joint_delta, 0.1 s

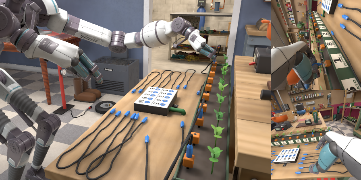R joints 90 81 -49 124 71 -47 75, 704 -294 194, 17 62 -77, 97 -25 1, 50, tips 22 10 154, 21 106 154, 9 55 93. L joints 91 41 -36 76 77 -44 -83, 1031 327 133, 81 12 -57, -22 97 -10, 0, tips 25 -42 133, 27 -68 135, 9 -56 79. Torso joints 285. Base. Camera 1085 -856 409, -35 86 -37, 93 37 0

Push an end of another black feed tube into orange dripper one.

R500500500501500500500501t500500500m500500500 L500499500498496502503501t501493497i501506497m500501501 B500500500
